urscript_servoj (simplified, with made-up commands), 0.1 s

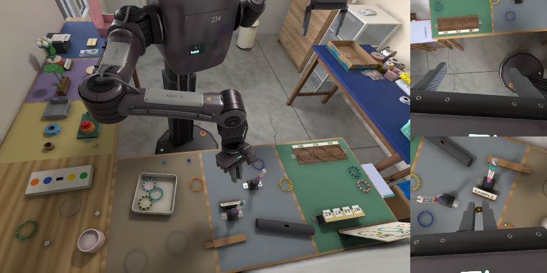R joints 89 32 -93 99 -73 -24 -31, 562 -89 191, 43 4 -90, 9 -100 -1, 12. L joints 62 137 -27 128 -77 48 -100, 285 422 456, 41 -14 -90, -48 -88 -8, 110. Torso joints 778. Base. Camera 705 -348 794, -46 33 -82, 48 87 8
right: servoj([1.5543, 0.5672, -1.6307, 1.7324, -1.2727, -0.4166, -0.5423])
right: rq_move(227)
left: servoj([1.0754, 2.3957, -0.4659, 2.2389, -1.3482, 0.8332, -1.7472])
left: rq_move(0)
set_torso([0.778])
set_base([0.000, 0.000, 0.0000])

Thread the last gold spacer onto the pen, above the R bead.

right: servoj([1.5573, 0.4373, -1.6179, 1.6762, -1.2760, -0.4228, -0.5448])
right: rq_move(254)
left: servoj([1.0763, 2.3958, -0.4666, 2.2388, -1.3481, 0.8338, -1.7477])
